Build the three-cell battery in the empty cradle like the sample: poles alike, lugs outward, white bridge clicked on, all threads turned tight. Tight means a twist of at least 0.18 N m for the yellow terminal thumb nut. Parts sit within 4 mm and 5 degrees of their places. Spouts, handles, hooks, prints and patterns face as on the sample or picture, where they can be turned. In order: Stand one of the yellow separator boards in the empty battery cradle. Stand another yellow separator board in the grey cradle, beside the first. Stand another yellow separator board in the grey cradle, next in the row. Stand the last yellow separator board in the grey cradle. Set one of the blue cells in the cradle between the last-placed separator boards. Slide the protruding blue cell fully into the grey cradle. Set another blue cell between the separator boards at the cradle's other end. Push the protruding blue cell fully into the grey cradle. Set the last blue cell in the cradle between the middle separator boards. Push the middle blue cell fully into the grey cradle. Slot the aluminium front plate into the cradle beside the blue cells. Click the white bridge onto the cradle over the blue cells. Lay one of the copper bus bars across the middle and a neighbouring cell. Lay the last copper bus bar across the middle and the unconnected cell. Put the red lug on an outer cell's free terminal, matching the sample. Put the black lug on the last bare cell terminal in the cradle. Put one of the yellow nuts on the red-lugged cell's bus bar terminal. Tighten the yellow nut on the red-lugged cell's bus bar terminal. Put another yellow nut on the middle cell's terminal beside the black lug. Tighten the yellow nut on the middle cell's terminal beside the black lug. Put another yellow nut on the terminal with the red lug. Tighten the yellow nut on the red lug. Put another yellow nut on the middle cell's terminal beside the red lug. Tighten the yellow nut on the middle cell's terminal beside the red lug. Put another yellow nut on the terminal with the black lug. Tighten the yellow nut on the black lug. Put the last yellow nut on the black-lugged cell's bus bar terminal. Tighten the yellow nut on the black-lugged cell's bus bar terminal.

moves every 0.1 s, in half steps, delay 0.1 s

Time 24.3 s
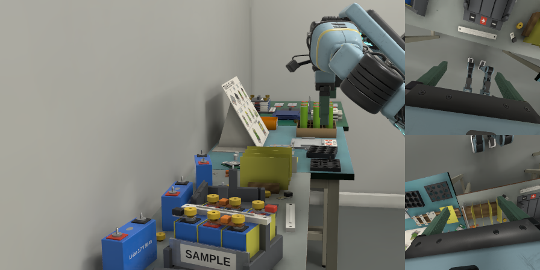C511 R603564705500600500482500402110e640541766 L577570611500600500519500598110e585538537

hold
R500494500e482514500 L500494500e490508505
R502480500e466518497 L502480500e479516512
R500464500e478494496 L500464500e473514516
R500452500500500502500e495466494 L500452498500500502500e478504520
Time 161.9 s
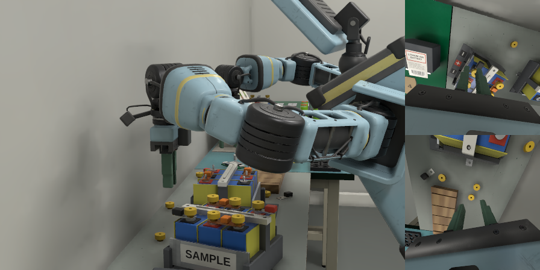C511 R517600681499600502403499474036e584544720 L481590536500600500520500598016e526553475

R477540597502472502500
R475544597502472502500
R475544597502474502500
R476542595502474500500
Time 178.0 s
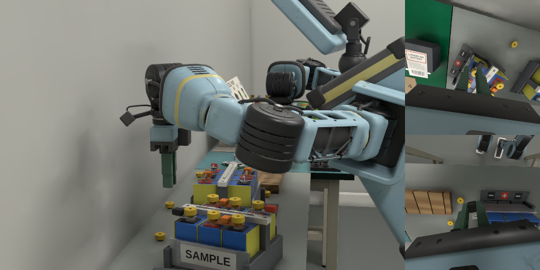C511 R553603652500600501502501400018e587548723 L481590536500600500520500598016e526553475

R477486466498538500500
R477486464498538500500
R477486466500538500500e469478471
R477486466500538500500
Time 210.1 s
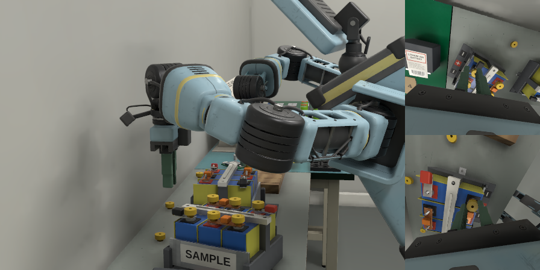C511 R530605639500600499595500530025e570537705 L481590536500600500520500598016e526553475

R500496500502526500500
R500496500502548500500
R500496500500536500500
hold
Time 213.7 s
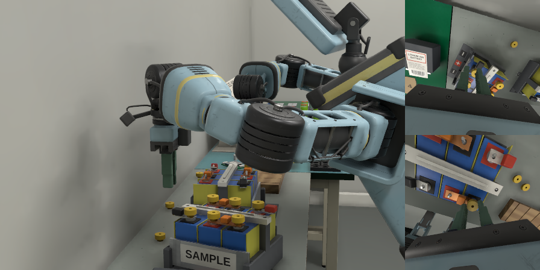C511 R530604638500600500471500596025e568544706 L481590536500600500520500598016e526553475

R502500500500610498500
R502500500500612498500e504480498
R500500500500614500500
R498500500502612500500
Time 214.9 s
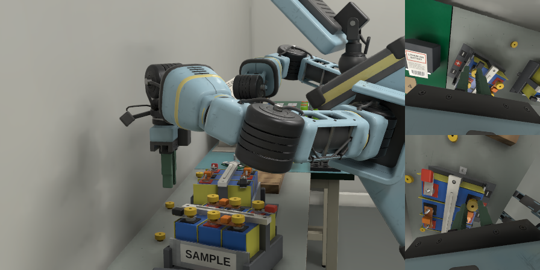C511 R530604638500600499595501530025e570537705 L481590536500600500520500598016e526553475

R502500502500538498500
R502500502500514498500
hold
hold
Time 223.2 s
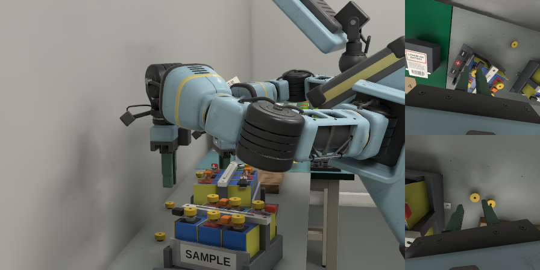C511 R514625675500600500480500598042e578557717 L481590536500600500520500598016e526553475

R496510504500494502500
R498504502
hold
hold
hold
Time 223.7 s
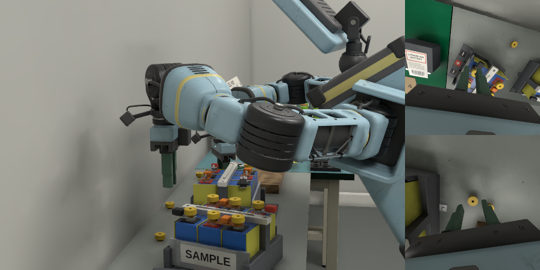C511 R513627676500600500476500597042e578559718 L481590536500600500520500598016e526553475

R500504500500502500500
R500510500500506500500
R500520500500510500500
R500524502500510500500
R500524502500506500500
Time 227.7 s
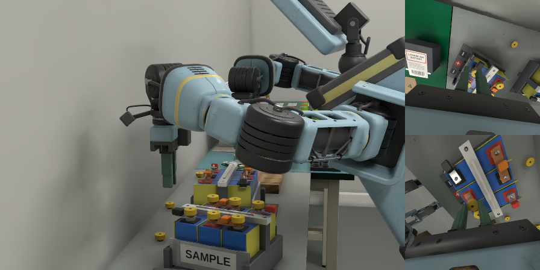C511 R526598627500600501411499546024e561543696 L481590536500600500520500598016e526553475

R502504496
hold
hold
hold
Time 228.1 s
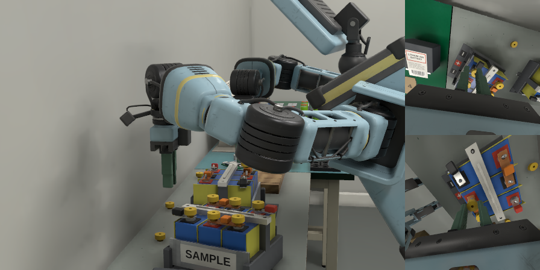C511 R527600625500600500410500544024e561544695 L481590536500600500520500598016e526553475

R500506500
R502512498
R504516498
R502516500
R500514500
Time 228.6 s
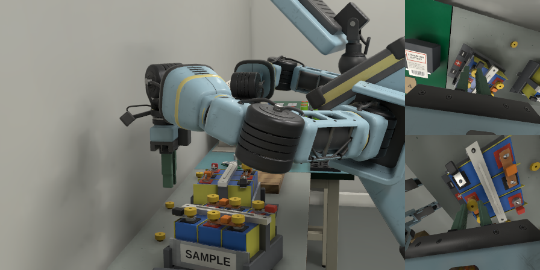C511 R527602625500600500410500544024e560545695 L481590536500600500520500598016e526553475

R500512500
R500508500
hold
hold
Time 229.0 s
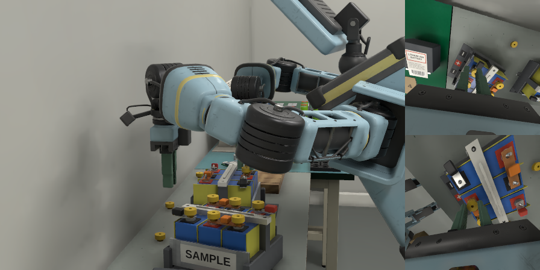C511 R527604625499600500410500544024e560546695 L481590536500600500520500598016e526553475

R500504500500514500500
R500504500500536500500e502490500
R500504500500568500500
R500504500500596500500
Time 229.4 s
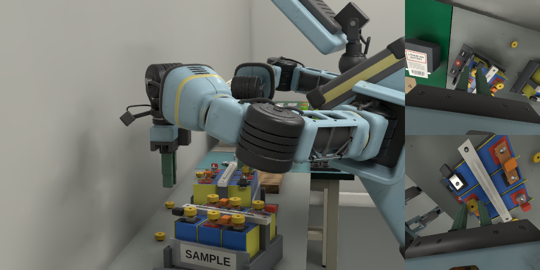C511 R527604625499600500420500560024e560545695 L481590536500600500520500598016e526553475

R500504500500610498500
R500504500500612498500
R500504500502612500500e504480498
R500504500502614500500
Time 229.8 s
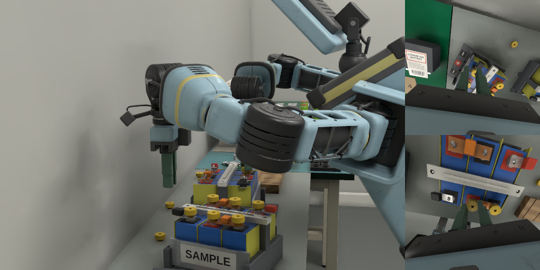C511 R527604625500600500486500599024e561543695 L481590536500600500520500598016e526553475

R500504500500614500500
R500504500500612500500e504480496
R500504500500612498500
R500504500500614498500
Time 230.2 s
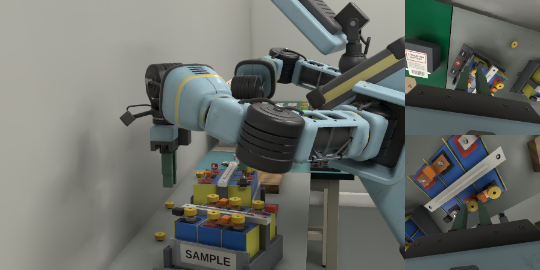C511 R527604625499600500563500578024e561538694 L481590536500600500520500598016e526553475

R502504500500614500500
R502504500502608500500e505474493
R500504500502582498500
R500504500500550498500
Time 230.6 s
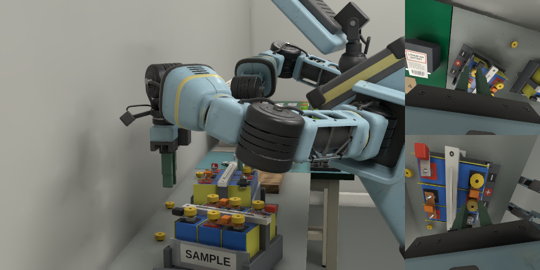C511 R527604625499600500599501510024e562534693 L481590536500600500520500598016e526553475

R500504500500510500500
R500504500500476500510
R500504500500438500509
R500502500500408500500
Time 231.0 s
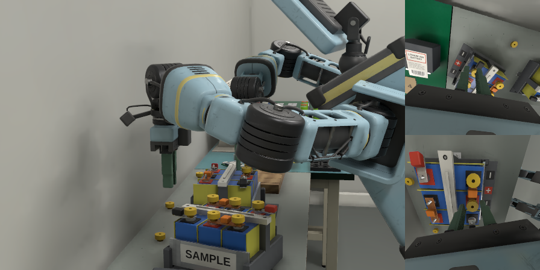C511 R527604625500600500599500511033e562533692 L481590536500600500520500598016e526553475

R500500502500394500500
R500498500500392500500e496518504
R500500500500392500500
R500500500500394500500
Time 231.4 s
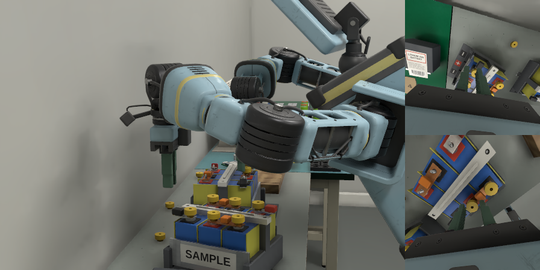C511 R527604625500600500563500577033e561538694 L481590536500600500520500598016e526553475

R500500500500394500500e498512504
R500500500500392500500
R500500500500392500500
R500500500500392500500
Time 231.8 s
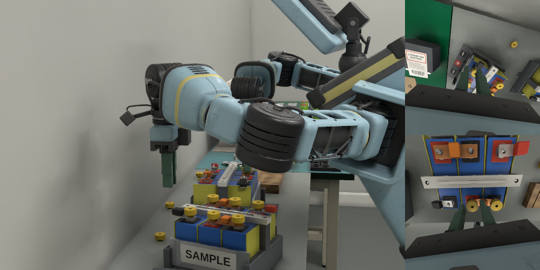C511 R527604625500600501489499599033e561541695 L481590536500600500520500598016e526553475

R500500500498392500500
R500500500500392500500e498512502
R500500500500392500500
R500500500500394500500
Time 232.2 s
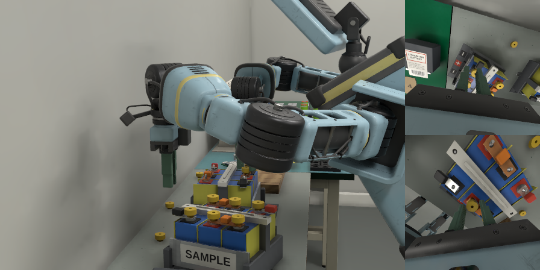C511 R527604625499600500421499562033e560545695 L481590536500600500520500598016e526553475

R500502500500394500500
R500500500500392500500e498512500
R500500500500392500500
R500500500500392500500
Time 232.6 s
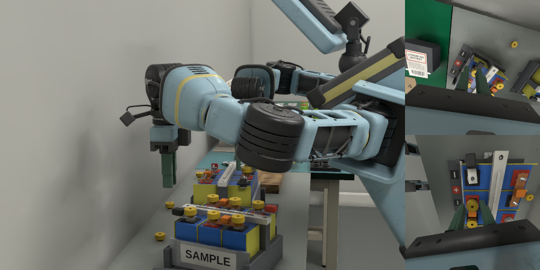C511 R527604625499600500401499487033e560548696 L481590536500600500520500598016e526553475

R500500500500392500500e498508498
R500500500500398500500
R500500500500422500500
R500500500500452498467
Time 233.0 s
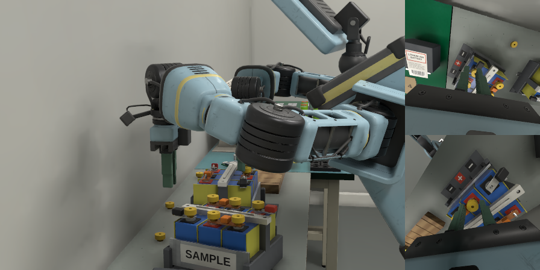C511 R527604625499600500437500423033e559550696 L481590536500600500520500598016e526553475

R500500500500490500500
R500500500500526500500
R500500500500566500500
R500500500500594500500e500482498
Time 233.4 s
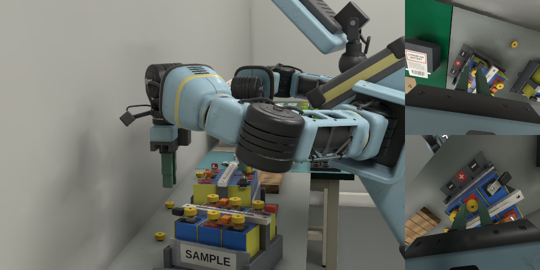C511 R527604625500600500435500424025e559551696 L481590536500600500520500598016e526553475

R500500500500604500500
R500500500500606500500
R500500500500608500500
R500500500500608500500
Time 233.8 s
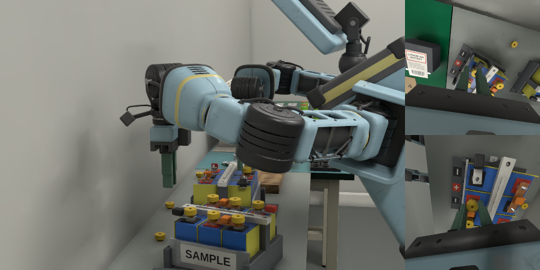C511 R527604625500600500401500490025e560548696 L481590536500600500520500598016e526553475

R500500500500608500500e502486498
R500500500500608500500
R500500500500608500500
R500500500500608500500e502484496
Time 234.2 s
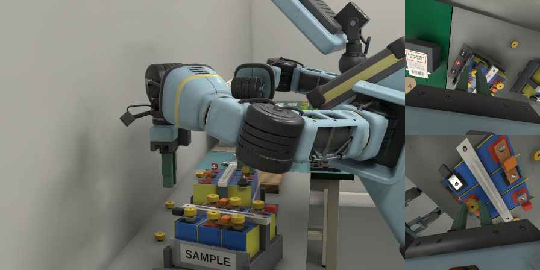C511 R527604625500600500423500564025e560546696 L481590536500600500520500598016e526553475

R500500500500608500500
R500500500500608500500
R500500500500608500500e501480492
R500500500500608500500
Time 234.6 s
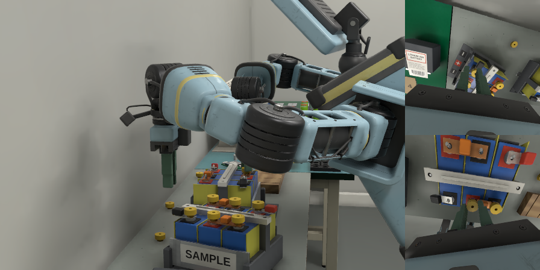C511 R527604625499600500493500600025e561543695 L481590536500600500520500598016e526553475

R500500500500606498500
R500500500500606498500
R500500500500608500500
R500500500502608500500e503476492
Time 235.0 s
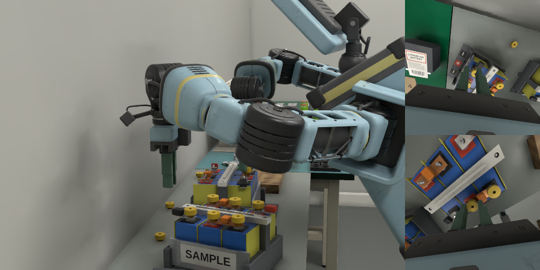C511 R527604625500600500566500575025e561539694 L481590536500600500520500598016e526553475

R500500500502608500500
R500500500502604500500
R500500500500578500500
R500500500500550500500
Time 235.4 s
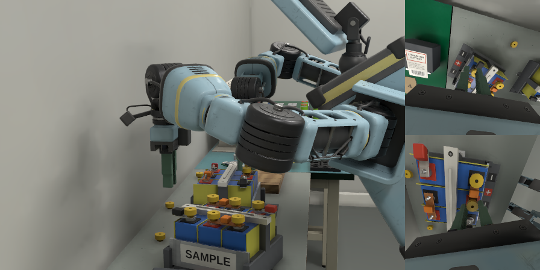C511 R527604625499600500600501509025e562534693 L481590536500600500520500598016e526553475

R500500500500526498500
hold
hold
R500500500500484500500
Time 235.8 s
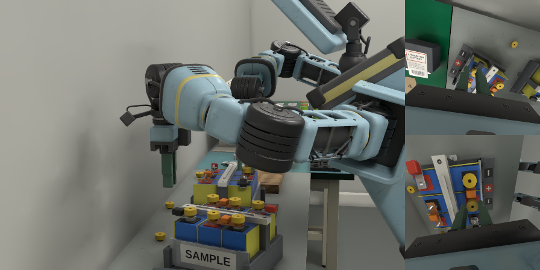C511 R527604625499600500600501493025e562533692 L481590536500600500520500598016e526553475

R500500500500464500510
R500500500500434500508e498508502
R500500500500408500500
R500500502500394500500
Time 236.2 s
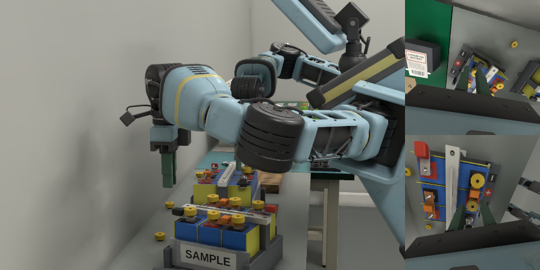C511 R527604625499600500596501528033e562535693 L481590536500600500520500598016e526553475

R500500500500392500500
R500500500500392500500
R500500500500392500500e496514500
R500500500500392500500
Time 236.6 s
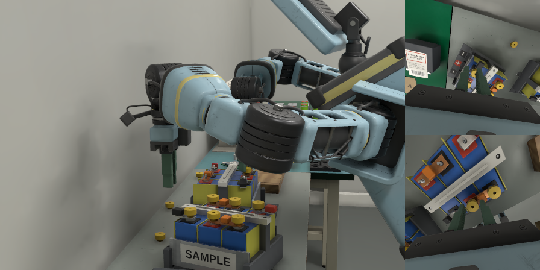C511 R527604625500600500547500588033e561539694 L481590536500600500520500598016e526553475

R500500500500392500500
R500500500500392500500
R500500500500394500500
R500500500500394500500e498512502
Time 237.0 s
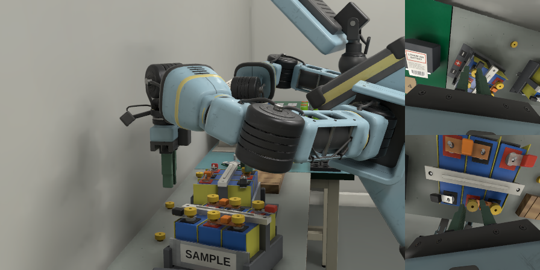C511 R527604625500600500470500595033e560543695 L481590536500600500520500598016e526553475

R500500500500392500500
R500500500500392500500
R500502500500392500500
R500500500500392500500e498510500
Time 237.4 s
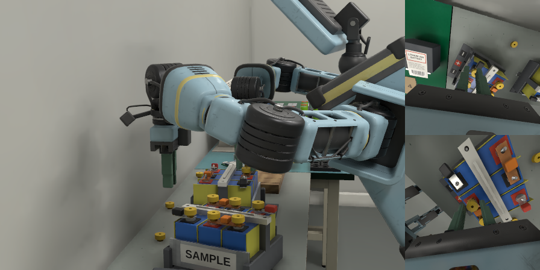C511 R527604625500600501411499545033e560546695 L481590536500600500520500598016e526553475

R500500500500392500500
R500500500500394498500
R500502500500394498500
R500500500500392500500e498506498
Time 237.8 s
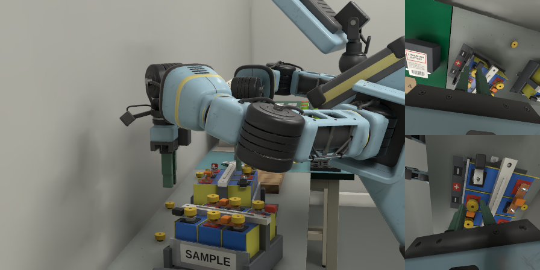C511 R527604625500600500405500468033e559549696 L481590536500600500520500598016e526553475

R500500500500396500500
R500500500500422500500
R500500500500452500467
R500500500500490500500
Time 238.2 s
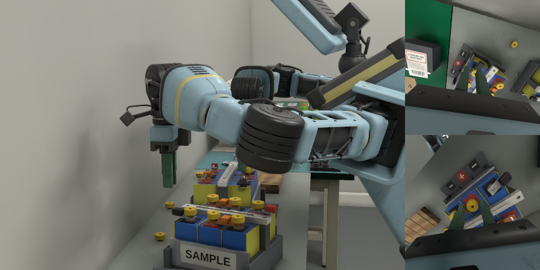C511 R527604625500600501444500417032e559551696 L481590536500600500520500598016e526553475

R500500500500526500500
R500500500500566500500
R500500500500594500500e502486500
R500500500500606500500
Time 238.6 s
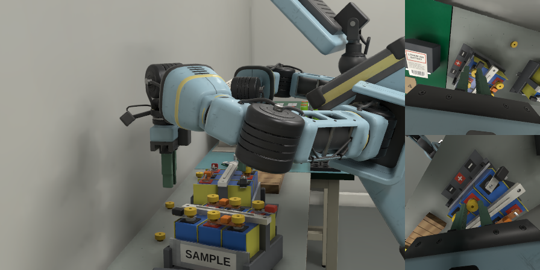C511 R527604625500600501423500437025e559551696 L481590536500600500520500598016e526553475

R500500500500606500500
R500500500500608500500
R500500500500608500500e502486498
R500500500500606500500
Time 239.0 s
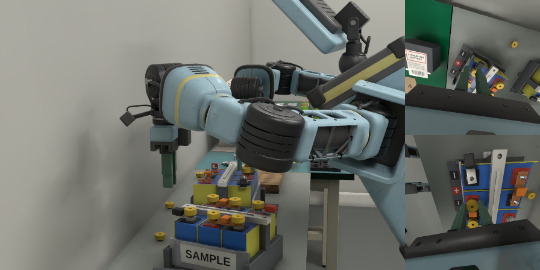C511 R527604625500600500401500511025e560549696 L481590536500600500520500598016e526553475

R500500500500606500500
R500500500500608500500e502484496
R500500500500608500500
R500500500502608500500
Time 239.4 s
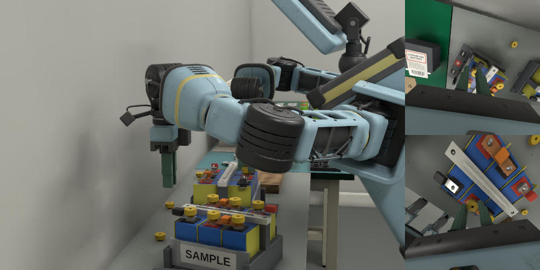C511 R527604625500600500438500578025e560545695 L481590536500600500520500598016e526553475

R500498500502608500500
R500498500500608500500e504478496
R500498500502608500500
R500498500502608500500
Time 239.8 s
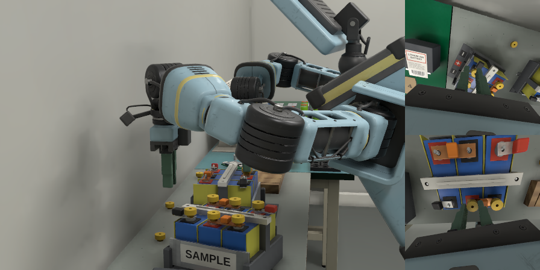C511 R527604625500600500512500599025e561542695 L481590536500600500520500598016e526553475

R500498500502608500500
R500498500502606500500
R500498500502606500500
R500498500502608500500e503474490
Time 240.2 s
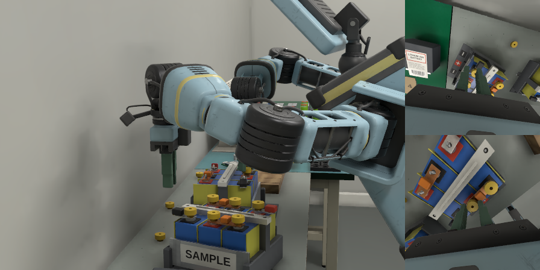C511 R527604625499600500579500561025e561538694 L481590536500600500520500598016e526553475

R500498500502604500500
R500498500500580498500
R500498500500548498500
R500498500500510498500
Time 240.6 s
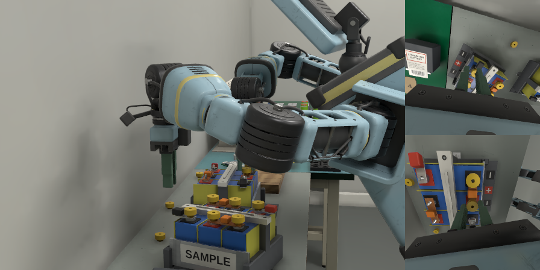C511 R527604625499600500600501500025e562534693 L481590536500600500520500598016e526553475

R500498500500474500510
R500498500500436500507
R502500502500408498500e496516504
R500502500500394498500
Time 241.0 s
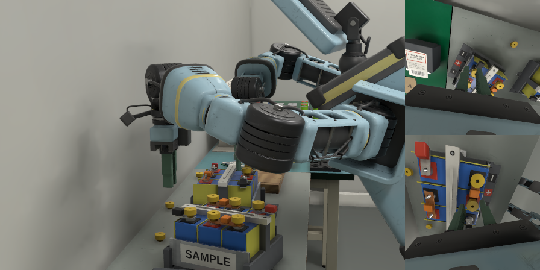C511 R527604625499600500596501528032e562535693 L481590536500600500520500598016e526553475

R500500500500392500500
R500500500500392500500
R500500500500392500500
R500502500500392500500e498514504
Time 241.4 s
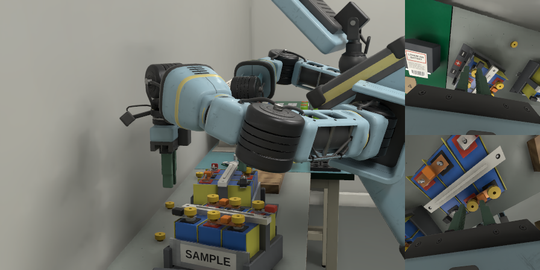C511 R527604625500600500547500588032e561540694 L481590536500600500520500598016e526553475

R500500500500392500500
R500500500500394500500
R500500500500394500500
R500500500500392500500e498514504
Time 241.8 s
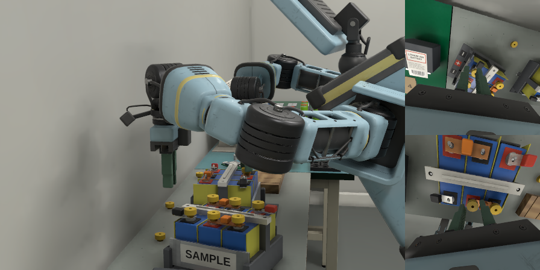C511 R527604625500600501470499595032e560543695 L481590536500600500520500598016e526553475

R500500500498392500500
R500500500500392500500
R500502500500392500500e498510500
R500500500500392500500
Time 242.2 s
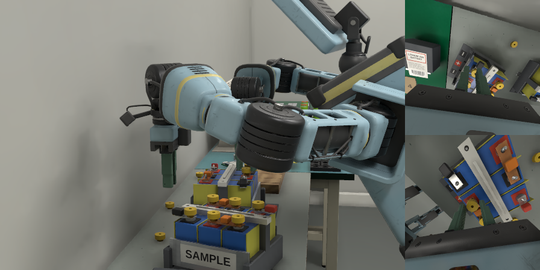C511 R527604625500600501411499545032e560547695 L481590536500600500520500598016e526553475

R500500500500394500500
R500500500500392500500
R500500500500392500500
R500500500500392500500e498508498
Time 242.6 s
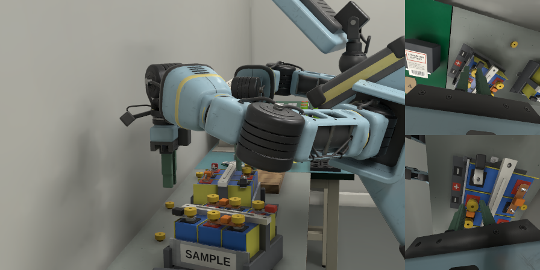C511 R527604625499600500405500468032e560549696 L481590536500600500520500598016e526553475

R500500500500398500500
R500500500500422500500
R500500500500450498500
R500500500500476498500
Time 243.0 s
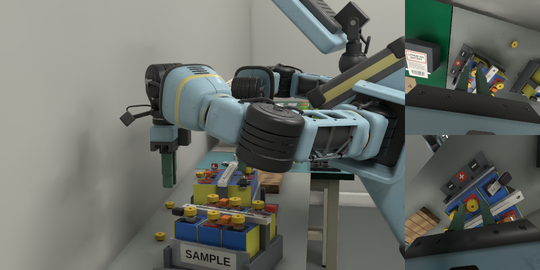C511 R527604625499600500444500417032e559551696 L481590536500600500520500598016e526553475

R500500500500492500500
hold
hold
R500500500500516500468
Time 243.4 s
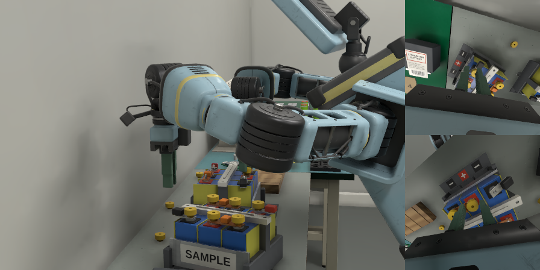C511 R527604625500600500450500413032e559552696 L481590536500600500520500598016e526553475

R500500500500536500500
R500500500500566500500e502490502
R500500500500592500500
R500500500500606500500
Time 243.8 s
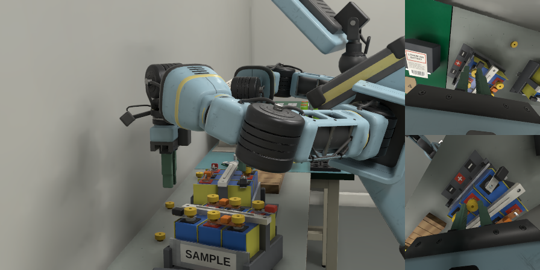C511 R527604625500600500423500436025e559551696 L481590536500600500520500598016e526553475

R500500500500608500500
R500500500500606500500e502484496
R500500500500608500500
R500500500500608500500
